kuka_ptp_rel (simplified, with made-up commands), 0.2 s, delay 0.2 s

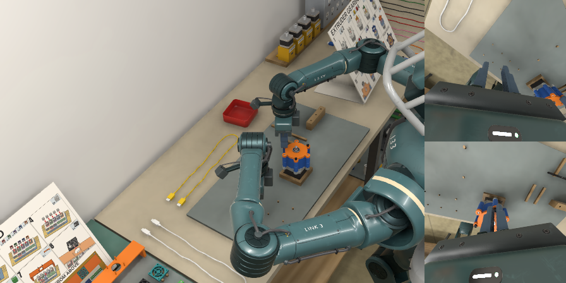R joints 94 9 -88 82 -86 94 -140, 462 22 127, 0 -1 -100, 55 -83 0, 7. L joints 116 65 -108 121 -78 89 -90, 376 265 144, 0 0 -100, 57 -82 0, 29. Torso joints 378. Base. Camera -209 940 1193, 54 -50 -68, -74 -66 -10

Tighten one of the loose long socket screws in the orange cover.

R: PTP_REL {A1 0.25, A2 0.16, A3 -0.32, A4 0.22, A5 0.43, A6 -0.29, A7 25.08}
R: GRIP(0.0)
